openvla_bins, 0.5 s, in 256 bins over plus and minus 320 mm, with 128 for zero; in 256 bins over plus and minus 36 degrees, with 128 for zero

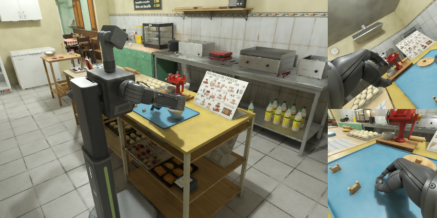R -90 -3 1748, -51 56 65, 55 -37 75, 10, tips 13 22 104, 13 52 105, 6 37 56, -9 35 50, -18 34 45. L -337 -263 1806, 68 63 38, -68 73 1, 45, tips 12 -10 105, 20 -68 105, 5 -68 105, -9 -34 56, -18 -32 50. Base. Camera 765, -3 -91 -42

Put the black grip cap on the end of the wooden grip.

127 119 124 128 128 128 0 128 128 128 128 128 128 128 128 128 128 128 128 128 128 128 128 128 128 128 128 128 142 128 128 128 128 128 128 128 128 128 128 128 128 128 128 128 128 128 128
